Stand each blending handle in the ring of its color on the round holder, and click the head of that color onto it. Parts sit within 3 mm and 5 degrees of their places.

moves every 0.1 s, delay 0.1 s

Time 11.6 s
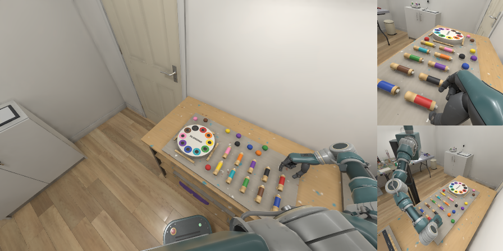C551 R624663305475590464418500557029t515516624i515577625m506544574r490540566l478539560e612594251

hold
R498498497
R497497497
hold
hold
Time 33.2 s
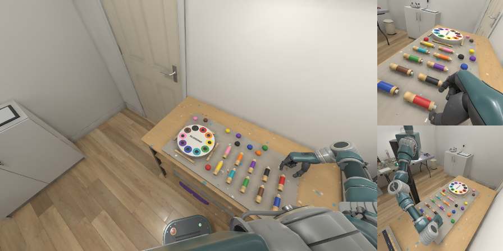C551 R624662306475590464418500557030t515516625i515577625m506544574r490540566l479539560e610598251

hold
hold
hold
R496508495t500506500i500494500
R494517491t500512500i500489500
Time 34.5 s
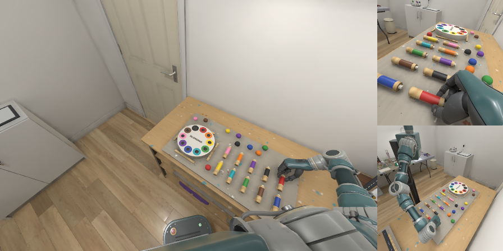C551 R622671302475590464418500557008t515530624i516562625m507544572r490540564l479539557e607602249

R496488499502501499500m500500497r500500497
R492476502505501496500m500500497r500500497l500500498
R479470511510500493500m500500497r500501497l500500498
R463471521515500490500
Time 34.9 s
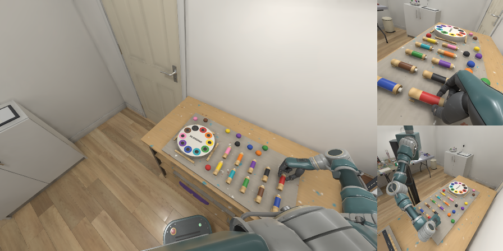C551 R620667302477592467418500558008t515531624i516562625m507544568r490540560l479540554e608601243

R451477530518500488500m500500497r500501498l500501498
R445482535519500487500e490511479
R442486538520500487500e489513488
R441488538520500487500m500501498r500501499l500501499
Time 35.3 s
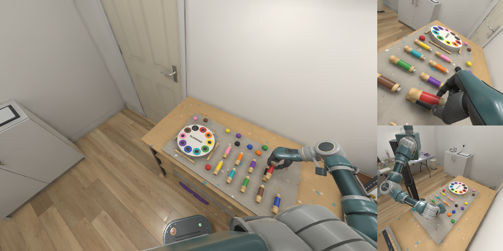C551 R604658315493599489418501557008t515531624i516562625m507544565r490541557l478541552e606603231

R441488538520500487500
R441489538520500487500
R441489538520500486500r499501499
R441490538520500486500e480525518
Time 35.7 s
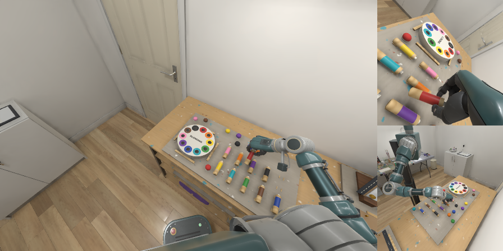C551 R581653331512598516418501558008t515531624i516562625m507545563r490542557l478541551e602609231

R441490538521500487500e471531522
R441490538521499487500e462534525
R442489538520499486500e455534527
R442490538520500486500
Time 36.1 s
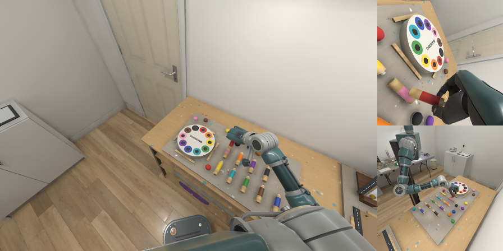C551 R558649347530586542418500558008t515531624i516562625m507545563r489543556l478542551e591621239

R442490538520500486500
R442491538520500486500
R447492535519500487500
R453496530517499489500
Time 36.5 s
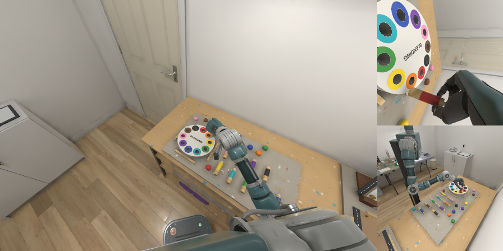C551 R536644364545564563419500558008t515531624i516562625m507545563r489543556l478542551e569633250

R468506519512499491500
R483515509508500494500
R495514502504500497500e495502498
hold
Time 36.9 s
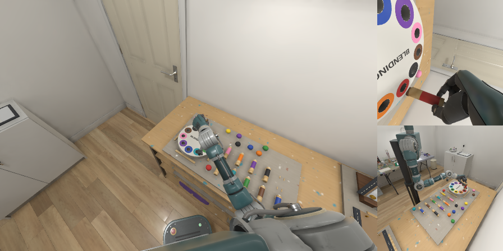C551 R523645373552545573418500558008t515531624i516562625m507545563r489543556l478542551e553637253

hold
hold
R498502499
R498504498499500501500
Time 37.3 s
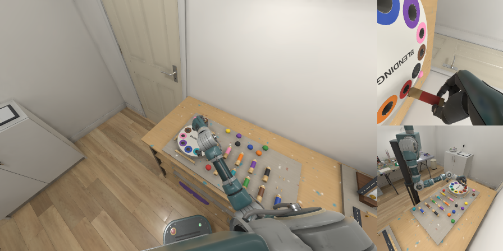C551 R522646374552544574418500558008t515531624i516562625m507545563r489543556l478542551e553637253

R499508498
R499512498
R499515498
R499516499e503499499
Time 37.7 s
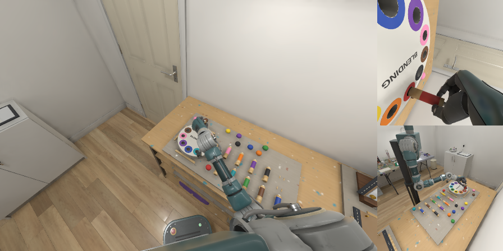C551 R522650374551545573418500558008t515531624i516562625m507545563r489543556l478542551e553637253

R499514499e507498501
R500510499e508498502
R499505499
hold
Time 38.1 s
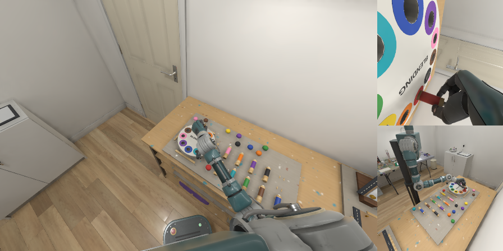C551 R522656374551545573418499558008t515531624i516562625m507545563r489543556l478542551e554637252

hold
R499499498
Rt501511497i501490497
R500500499t500504499i500497499
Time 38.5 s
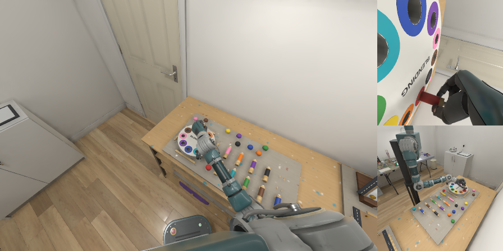C551 R522656374551545573418500558008t515531624i516562625m507545563r489543556l478542551e554637252

Rt500499500i500501500
Rt500499500i500501500
R499498499499500501500t500498500i500501500
R500486499496500503500t500498500i500502500
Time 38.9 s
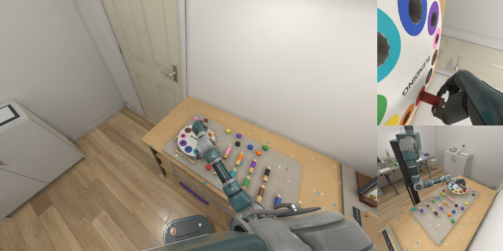C551 R522656374551545573418499558011t515529624i515564625m507545563r489543556l478542551e554637252

R503473498492500506500t500494500i500506500m500500502r500499501l500499501
R510462495486500510500t500490500i500511500m500501504r501497503
R519461489480500513500t501490500i500511500m500498507r500498506l501498505
R533471480477499515500m499498508r500499504l501499504
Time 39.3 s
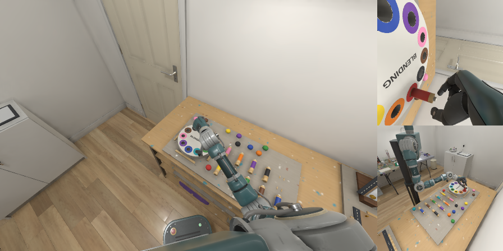C551 R524648373547557567418499558020t515523624i515570625m507545565r490541557l478541552e561634258

R545487472476499516500t500497500m499499506r500500503l501498504
R554502466476500516500m500500504r500500502l501499503e549479486
R558510464477500516500m500500502r500500502e544479478
R559515464477500515500r500500502e540478475
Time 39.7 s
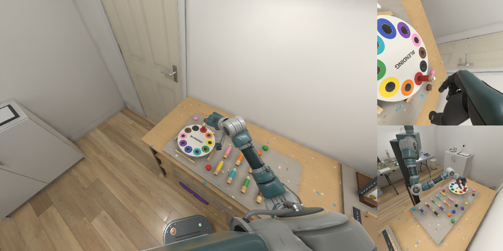C551 R542642360528587541418500557029t515517624i515577625m506544573r490540563l479538557e584624257

R560515465478500515500r500500502l500500501e536477476
R560516465478500515500r500500502l500500501e529479479
R560516465478501515500e523482484
R559516465478500515500l500501501e519484490
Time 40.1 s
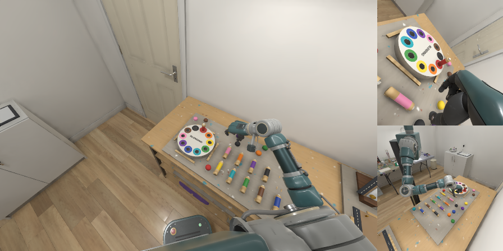C551 R563648347511598516418500557029t515516624i515577625m506543574r490540565l479538559e594617250

R558517464478500515500e516484497
R558517464478500514500e514484504
R558517465478500514500
R554517468479500513500
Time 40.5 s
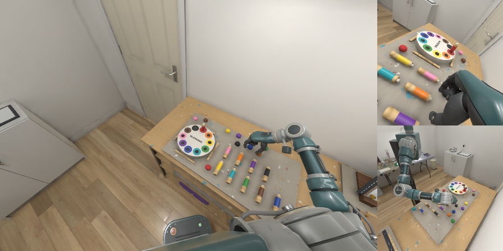C551 R587655332489598486418499557029t515516624i515577625m506543574r490540566l479539559e601611247

R548515471481500512500
R536512477486499509500
R525507483490499506500
R512504490
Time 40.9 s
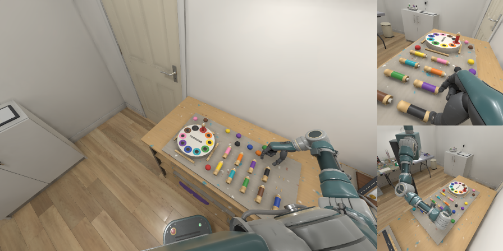C551 R606661319472588462418499557029t515516624i515577625m506543574r490540566l479539559e604605256

hold
R499500498499500499500
hold
hold
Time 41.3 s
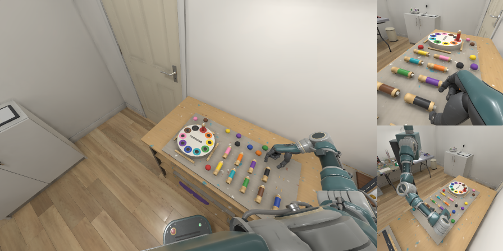C551 R609662317470586458418500557029t515516624i515577625m506543574r490540566l479539559e604604259

R495508494t500503500i500497500
R492517489t500509500i500492500
R491521486t500512500i500488500
R492518488t500511500i500488500
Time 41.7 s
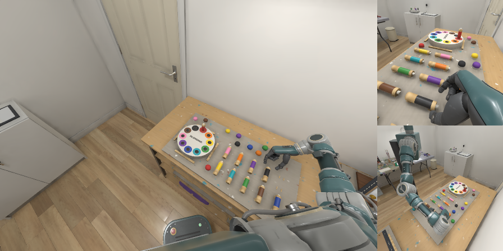C551 R608666315471585457418500557024t515520625i515574625m506543574r490540566l479539559e603605257

R494513492t500508500i500491500
R496506496t500504499i500495499
R498502498t501509497i501491497m500500497r500501498l500500498
Rt501514495i502486495r500500497l501500497
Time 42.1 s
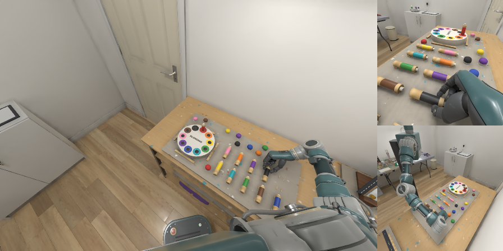C551 R606671312471586457418500557009t515530625i515563626m506543574r490540566l479539559e602607256

Ri502487496m500500497r500500497
R498498498501501499500m500500497r500500497l501501497
R495488500504501497500m500500497r500500497
R488476503508500495500t501512497m500500497r500500497l500500498
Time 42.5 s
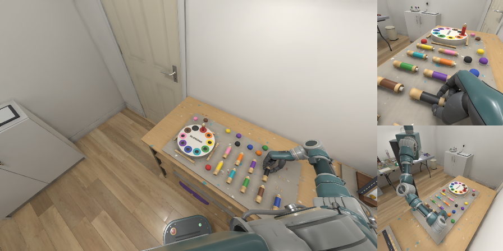C551 R606671312471586458418500557007t515531624i515562625m506544570r490540562l479540556e602608255

R473470513512500492500m500500497r500500497l500500498
R457471523516500489500
R446473531518500488500m500500497r500501497l500501498
R442474534519500487500
